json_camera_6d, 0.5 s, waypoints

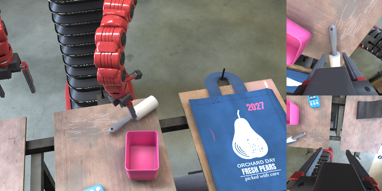R -381 -14 1052, 2 62 78, -98 15 -9, 80. L -56 53 1270, 18 50 85, -65 -59 48, 56. Camera 1106, -2 -62 -78
{"right": {"position": [-0.381, -0.014, 1.052], "rotation": [0.175, 0.769, -0.614, -0.984, 0.150, -0.093], "gripper": 0.080}, "left": {"position": [-0.056, 0.053, 1.270], "rotation": [-0.735, 0.640, -0.222, -0.654, -0.585, 0.479], "gripper": 0.056}}

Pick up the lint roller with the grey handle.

{"right": {"position": [-0.381, -0.014, 1.052], "rotation": [0.175, 0.769, -0.615, -0.984, 0.150, -0.093], "gripper": 0.080}, "left": {"position": [-0.053, 0.089, 1.318], "rotation": [-0.738, 0.642, -0.208, -0.648, -0.587, 0.485], "gripper": 0.056}}
